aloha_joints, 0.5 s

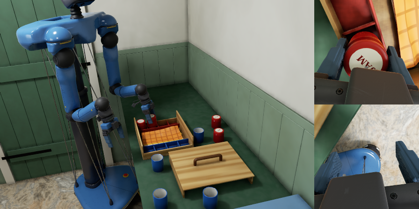R joints 11 -12 134 2 -108 -6, 384 -270 153, 26 -2 -97, -9 -100 0, 91. L joints -22 -9 119 -8 -97 28, 408 113 88, 26 4 -97, 13 -99 0, 64. Torso joints 729. Base. Camera 1177 -1254 955, -42 80 -44, 90 43 -8
[-0.389, -0.150, 2.074, -0.132, -1.696, 0.487, 0.69, 0.199, -0.203, 2.339, 0.032, -1.879, -0.096, 0.97, 0.729, 0.000, 0.000, 0.000]

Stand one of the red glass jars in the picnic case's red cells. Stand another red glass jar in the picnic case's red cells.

[-0.389, -0.158, 2.045, -0.131, -1.658, 0.492, 0.60, 0.200, -0.203, 2.340, 0.032, -1.878, -0.097, 0.97, 0.729, 0.000, 0.000, 0.000]
